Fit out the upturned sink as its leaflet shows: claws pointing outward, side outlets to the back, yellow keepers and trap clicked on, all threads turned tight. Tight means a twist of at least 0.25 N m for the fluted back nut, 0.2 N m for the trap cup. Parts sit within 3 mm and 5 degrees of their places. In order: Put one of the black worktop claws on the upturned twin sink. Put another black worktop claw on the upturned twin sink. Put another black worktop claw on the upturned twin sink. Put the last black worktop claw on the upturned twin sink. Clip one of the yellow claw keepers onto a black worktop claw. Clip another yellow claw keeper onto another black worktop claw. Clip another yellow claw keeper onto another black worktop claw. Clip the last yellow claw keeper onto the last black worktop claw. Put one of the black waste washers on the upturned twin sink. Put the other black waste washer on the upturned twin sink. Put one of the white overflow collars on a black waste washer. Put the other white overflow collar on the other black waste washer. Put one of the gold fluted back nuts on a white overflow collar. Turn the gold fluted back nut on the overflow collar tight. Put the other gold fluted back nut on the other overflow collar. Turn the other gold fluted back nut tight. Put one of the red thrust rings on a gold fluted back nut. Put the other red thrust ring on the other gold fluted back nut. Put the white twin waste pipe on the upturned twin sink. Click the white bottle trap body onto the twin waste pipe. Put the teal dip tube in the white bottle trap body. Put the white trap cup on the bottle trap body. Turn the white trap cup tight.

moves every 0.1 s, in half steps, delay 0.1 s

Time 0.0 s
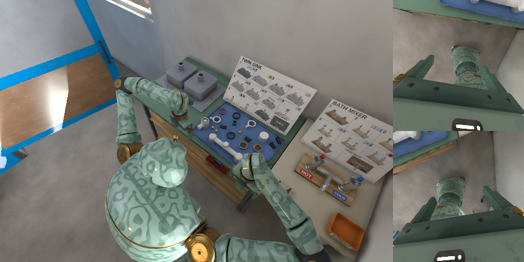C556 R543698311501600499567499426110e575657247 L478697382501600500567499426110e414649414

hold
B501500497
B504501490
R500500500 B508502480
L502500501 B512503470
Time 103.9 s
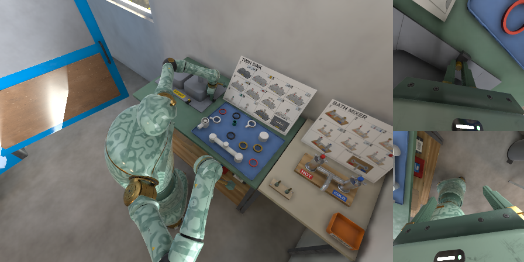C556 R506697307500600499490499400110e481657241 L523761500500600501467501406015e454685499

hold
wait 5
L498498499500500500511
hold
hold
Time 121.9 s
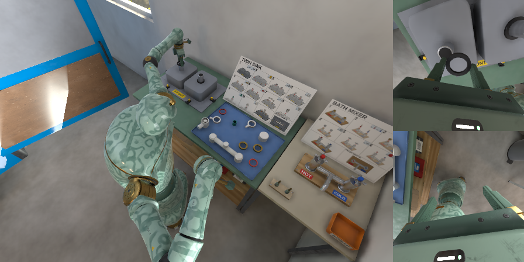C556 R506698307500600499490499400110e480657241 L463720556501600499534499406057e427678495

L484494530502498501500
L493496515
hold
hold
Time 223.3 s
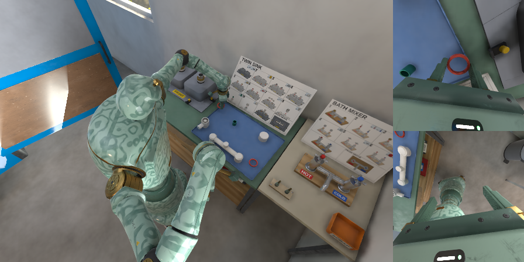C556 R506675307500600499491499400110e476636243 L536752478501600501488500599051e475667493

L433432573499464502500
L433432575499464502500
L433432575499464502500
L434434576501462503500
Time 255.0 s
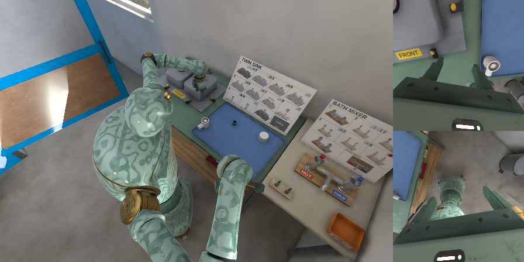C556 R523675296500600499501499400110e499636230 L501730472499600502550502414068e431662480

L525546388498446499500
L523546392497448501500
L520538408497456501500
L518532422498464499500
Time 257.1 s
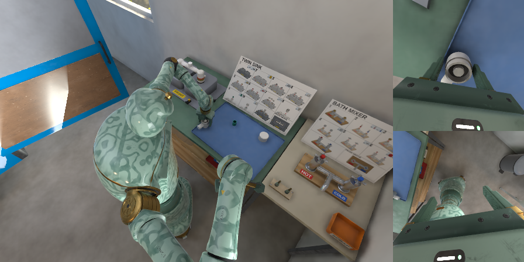C556 R523675296500600499501499400110e499636230 L509760441500600500587500451068e459672481

hold
L498498499500500500472
hold
hold
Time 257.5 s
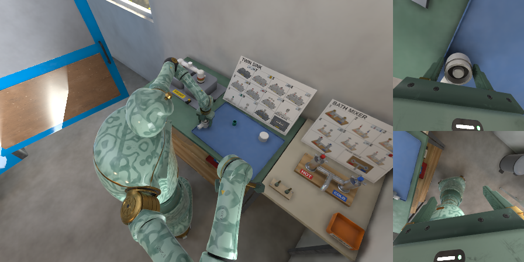C556 R523675296500600499501499400110e499636230 L509761441500600500587500451055e459672481

hold
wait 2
L500482500
L498464504500504500500
L493448521500522500500
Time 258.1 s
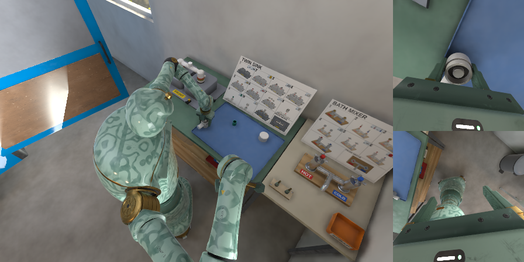C556 R523675296500600499501499400110e499636230 L509758441501600500587500451055e458670481

L486440540500540500500
L481444555500554500500
L480452563500564500500
L481456566500568500500e437484498
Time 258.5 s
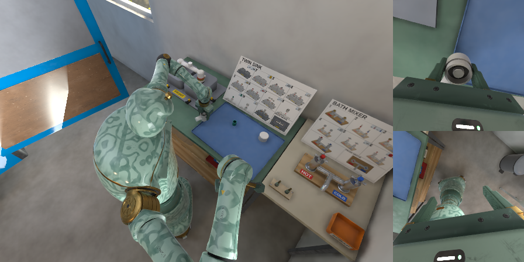C556 R523675296500600499501499400110e499636230 L506746450501600500567500426055e445664482

L479458565502566501500e443492494
L479458565503566499500
L479458565501568498500
L479458565500568500500
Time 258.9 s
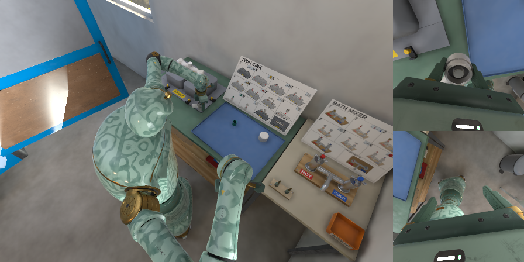C556 R523675296500600499501499400110e499635230 L502737465501600500523500403055e432662480

L481458564502566501500
L481458564502566501500e467504491
L479458565502566501500e473508492
L479456565502566501500e475506493
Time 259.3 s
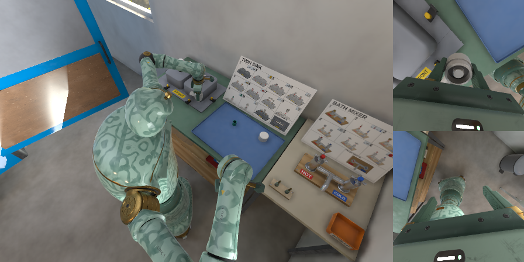C556 R523675296500600499501499400110e499636230 L497728479500600500474500404055e425662478

L479456565503566499500e481504493
L479458565501568498500e485508495
L481458566500568500500e495506497
L481458566502566501500e500508500
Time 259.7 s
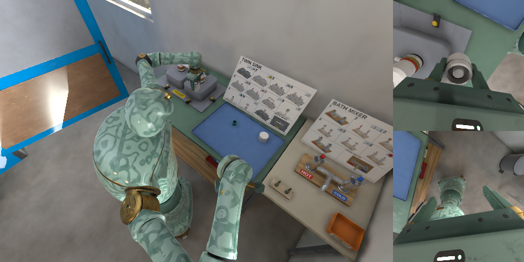C556 R523675296500600499501499400110e499635230 L493720491501600500435501424055e422663477

L479458565503566499500e502510501
L479458565503566499500e505508503
L479462565502568501500e514510504
L481468566502568501500
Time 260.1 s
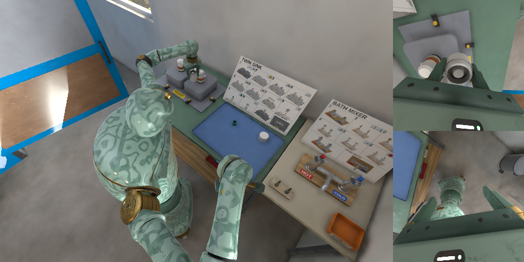C556 R523675296500600499501499400110e499636230 L488710507501600500405501470055e423665477

L481476564503566499500
L481478561503562499500
L480480559504558500500
L486484551504550500500
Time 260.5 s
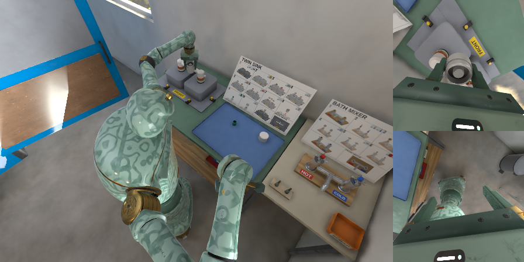C556 R523675296500600499501499400110e499636230 L484704520501600500401501517055e427667479

L490488541502542501500
L492492527502530501500
L494494517502518501500
L496496509502508501500
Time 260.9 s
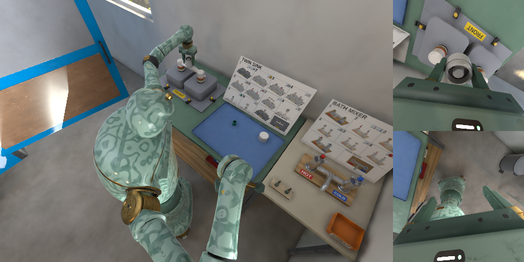C556 R523675296500600499501499400110e499636230 L482702528501600500409501542055e431667480

hold
hold
hold
B502500501
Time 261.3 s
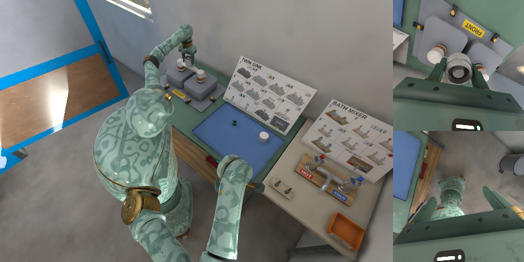C556 R523675296500600499501499400110e499636230 L481702529500600501411500546055e431667480

B506501504
B512502507
B518503510
B524504513
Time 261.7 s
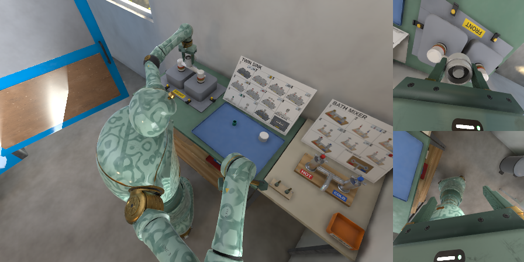C556 R528675299500600499503499400110e506636232 L482702531501600501410500544055e433667480

B527504516
B528504517
B527504516
B525504514
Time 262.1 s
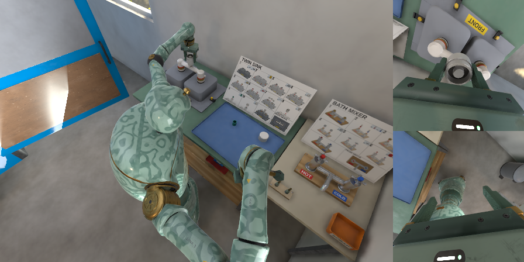C556 R541675305500600499507499400110e519636236 L485702534500600501408500540055e437667482

B522504512
B516503509
B510501506
hold
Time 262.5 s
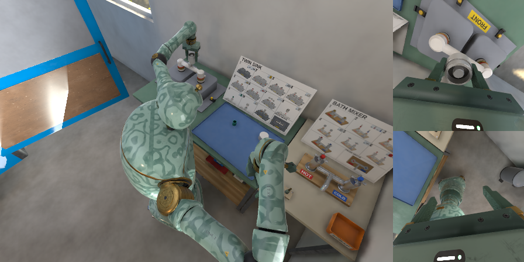C556 R551675310500600499510499401110e533636241 L487702538500600501407500537055e442667484

hold
hold
hold
hold
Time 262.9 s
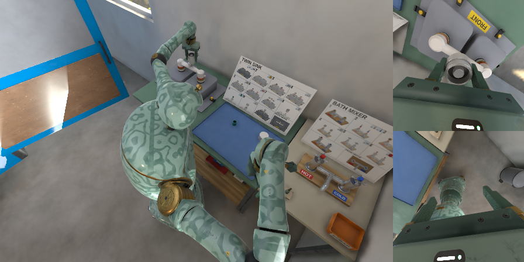C556 R550675310500600499510499401110e533636241 L487702538500600501407500537055e442667484

hold
hold
L492506512
L486514525
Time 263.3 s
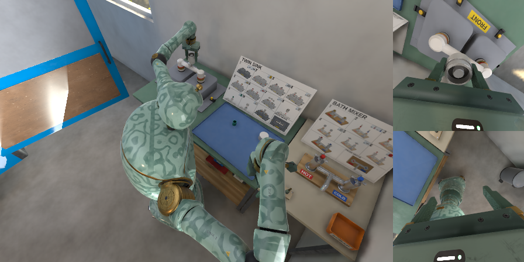C556 R550675310500600499510499401110e533636241 L486703538500600501407500537055e442667484

L484516530
L484512526
L487508518
L492506512
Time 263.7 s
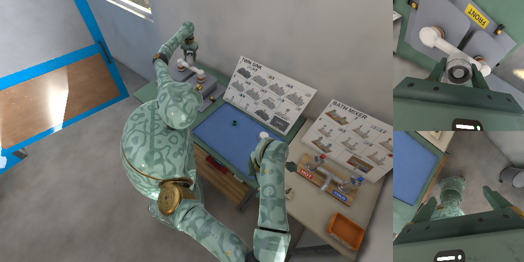C556 R550675310500600499510499401110e533636241 L483706544500600500407500537055e444667485

L497508507
L499512502
L500514500
L498514499
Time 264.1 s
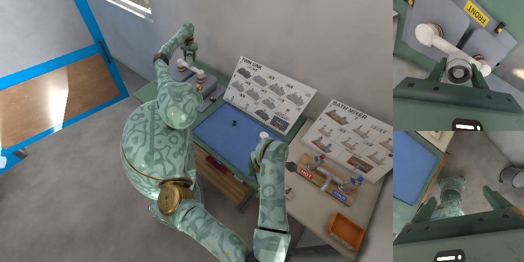C556 R551675310500600499510499401110e533636241 L483708545500600501407500537055e445668485

L498508499
hold
hold
L501514498
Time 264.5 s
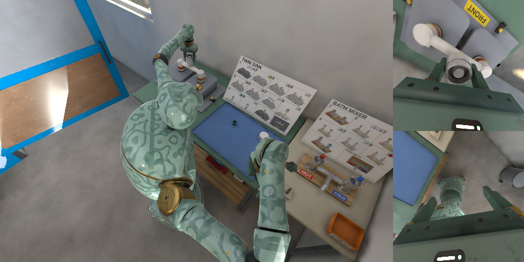C556 R550675310500600499510499401110e533636241 L483710545500600501407500537055e444668484

L500528500
L498530499
L498528499
L500534500
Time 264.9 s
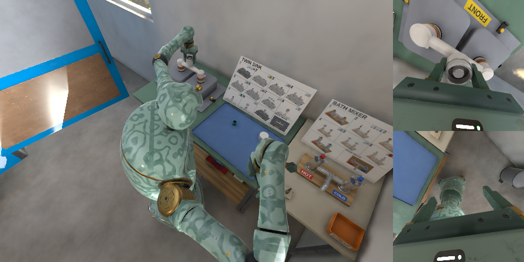C556 R550675309500600499510499401110e533636241 L483713545500600501407500537055e444668484

L500538500
hold
L501506507500500500500
hold
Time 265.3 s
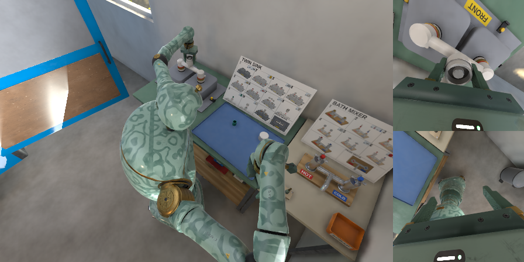C556 R550676309500600499510499401110e533636241 L483713545500600502407500537055e444668484

hold
hold
R499500502
L502504501
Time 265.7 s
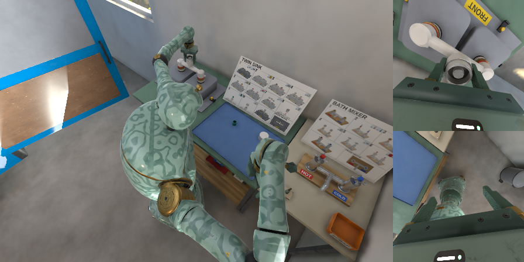C556 R550675310500600499510499401110e533636241 L483713545500600502407500537055e444668484

L500502500
L500500500
hold
L498498499
L499496497500500500519
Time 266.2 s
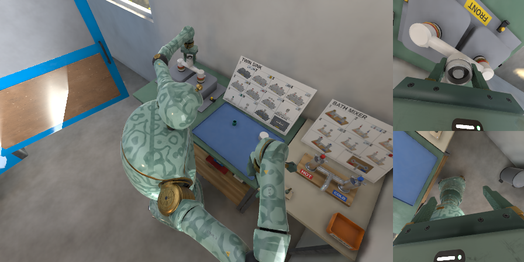C556 R550675310500600499510499401110e533636241 L483713545500600502407500537055e444668484

hold
hold
hold
R500500500 L500494500
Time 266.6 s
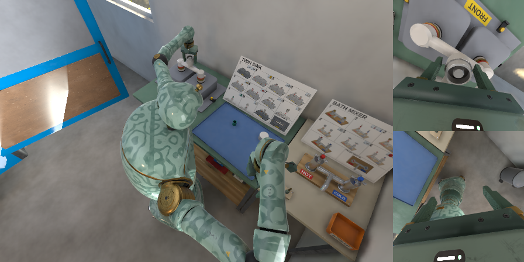C556 R550675310500600499510499401110e533636241 L483712545500600502407500537074e443668484

L500482500
L498464499
L498446499
L507438490
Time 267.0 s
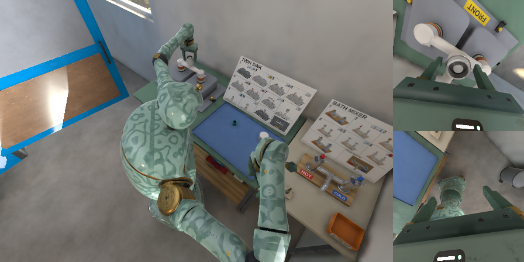C556 R550675310500600499510499401110e533636241 L483705545501600502407500537074e444667485

L529446461
L551466431500500500496
L565494411497498501500
L568518404497498501495e486502496
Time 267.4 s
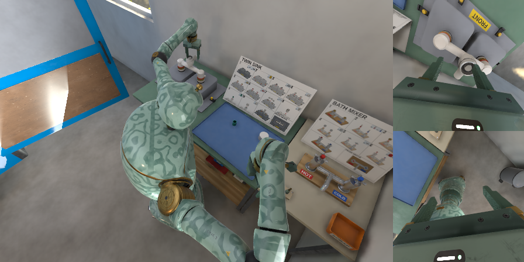C556 R550675310500600499510499401110e533636241 L493698532500600503407499536070e442664484

L568538404e494508499
L567550407498500499495e500508500
L567556407496498498500
L567558407496498498495
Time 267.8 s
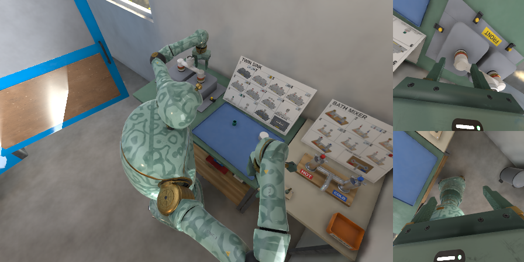C556 R550676310500600499510499401110e533636241 L507707513500600502407499536060e442665484

L569554408
L566554409498500499496
L564556408497500501500
L567556407497498501495
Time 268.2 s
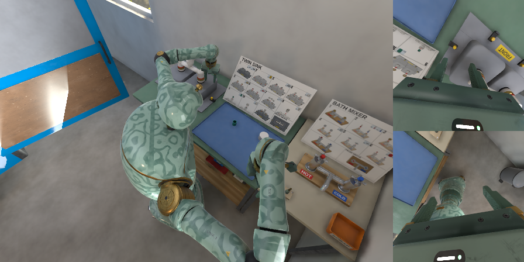C556 R550675310500600499510499401110e533636241 L521719494500600502406499535051e450665486

L567556407
L565554411498498499497
L565552411
L566554409
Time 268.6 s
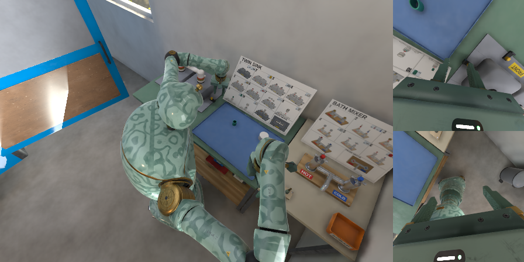C556 R550675310500600499510499401110e533636241 L536731474499600501406499534043e466667488

L565554411e593512494
L565554411
L563548417
L557546423498498499500
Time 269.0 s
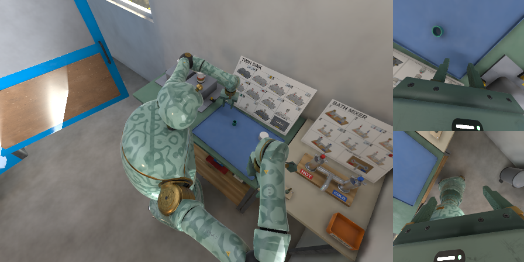C556 R551675310500600499510499401110e533636241 L550743456499600501406499534043e487670485

L549540437
L539532450
L525520465501500498500
L515512478
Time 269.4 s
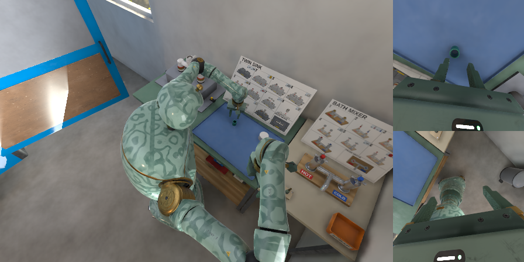C556 R551675310500600499510499401110e533636241 L558750445499600500406499533043e498673481

L507506490
hold
hold
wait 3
L497498503
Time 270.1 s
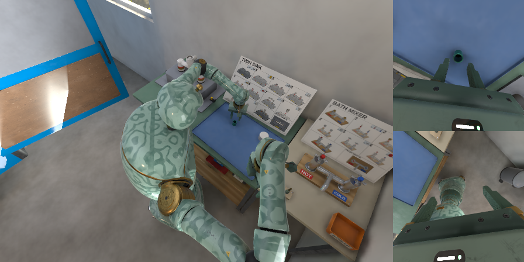C556 R551675310500600499510499401110e533636241 L560751443500600500406500533043e501674479

hold
hold
L500500500
hold
L501506498
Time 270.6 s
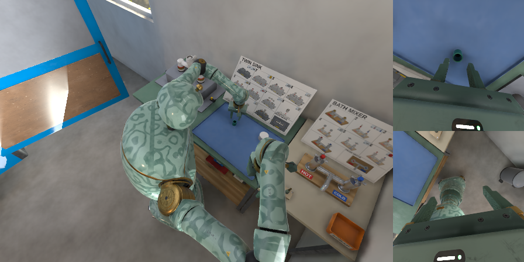C556 R551675310500600499510499401110e533636241 L559751443500600500406500533043e501674479

L501526494
L502544492498500499500
L503544495
L501534498
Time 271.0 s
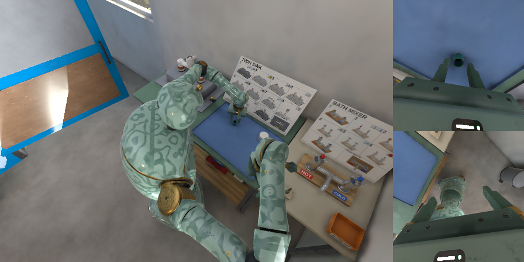C556 R551675310500600499510499401110e533636241 L560758442500600500406500533043e502678478

L500522500
L499514502
hold
hold
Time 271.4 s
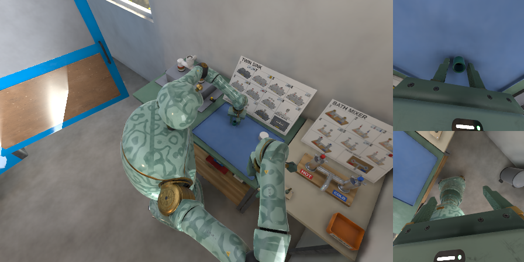C556 R551675310500600499510499401110e533636241 L560762442500600500406500533043e503679478

L500498500501500498476
hold
hold
hold
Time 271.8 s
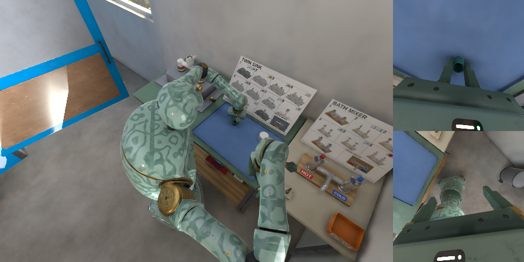C556 R551675310500600499510499401110e533636241 L560762442501600500406501533027e503679478

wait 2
L491472511500498500500
L479446526
L459436551499494502500
L441434576499492502500
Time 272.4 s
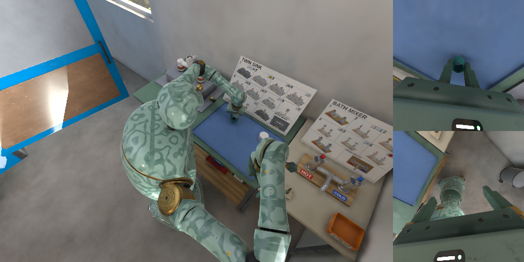C556 R551675310500600499510499401110e533636241 L555753448501600500405501531027e495675482

L433434588500492500500
L432438590500490500500
L432438590499490502500
L432438590501492503500
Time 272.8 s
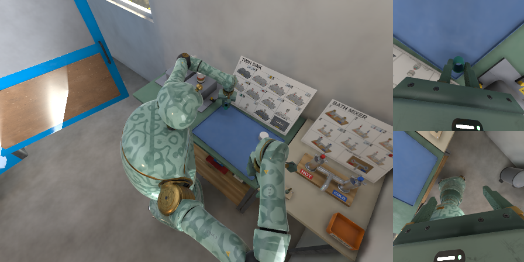C556 R550675310500600499510499401110e533636241 L543741465502600500403502525027e478670487

L431438592501492503500
L431438592499490502500
L433438593500490500500
L433436593500490500500e430500490
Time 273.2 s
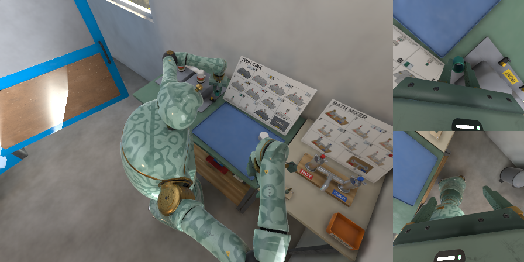C556 R551675310500600499510499401110e533636241 L528727485501600499402501518027e458666487

L431436592502490501500
L431438592502490501500
L433438593501490503500
L433438593499492502500
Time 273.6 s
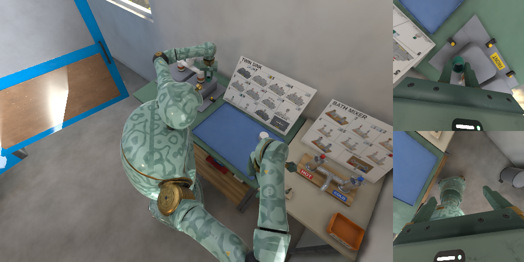C556 R550675310500600499510499401110e533636241 L512712507501600500401501510027e443665484

L433438593500492500500
L433436593502490501500
L435440589502490501500e506496501
L437448585502492501500e515496505
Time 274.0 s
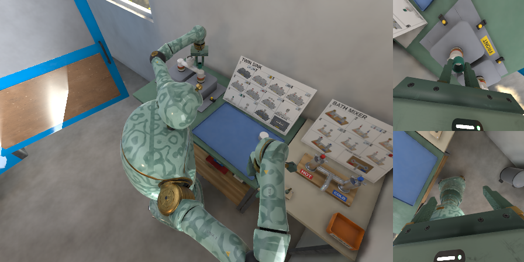C556 R550675310500600499510499401110e533636241 L497698526501600499400501503027e442663484

L445464576502492501500e523498508
L455478565502492501500
L469498543
L485512522
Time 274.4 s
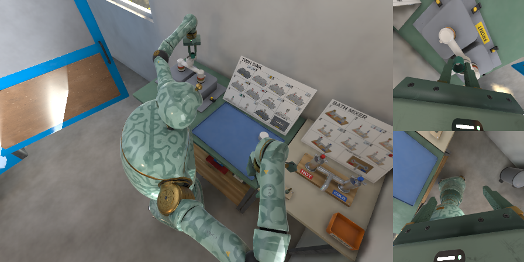C556 R550675310500600499510499401110e533636241 L487694539501600499400501499027e446663485

L496510509
hold
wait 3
L501500498
hold
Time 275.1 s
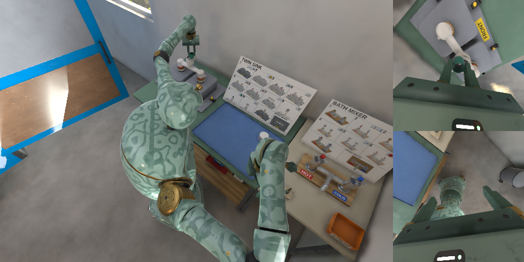C556 R551675310500600499510499401110e533636241 L487695540501600500400501499027e446663485

hold
hold
L489504510
L480510524501500503500
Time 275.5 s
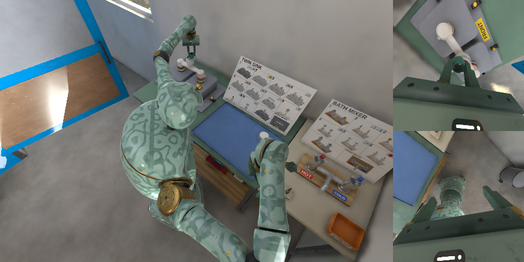C556 R551675310500600499510499401110e533636241 L487695540501600500400501499027e446663485

L480512524
L485510517
L491508509
L497510503
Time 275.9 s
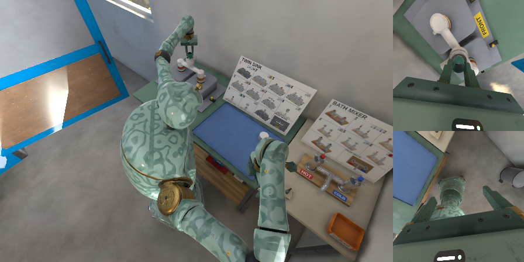C556 R551675310500600499510499401110e533636241 L483698545500600500400500499027e447664485

L498514499
L501516498
hold
L498502499
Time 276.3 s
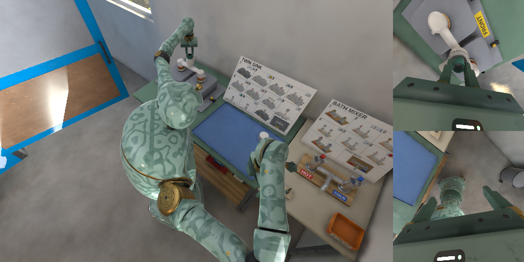C556 R550675310500600499510499401110e533636241 L483701545500600500400500499027e447664485

hold
hold
L500504500
L500508500
L500506500
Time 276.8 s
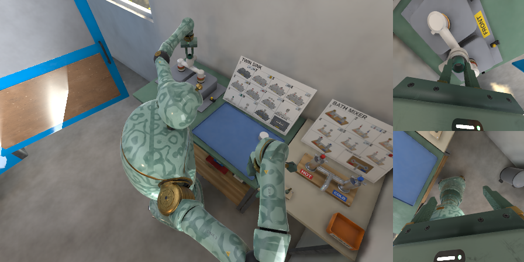C556 R550675310500600499510499401110e533636241 L483702545500600500400500499027e446664485

hold
hold
L500500500
hold
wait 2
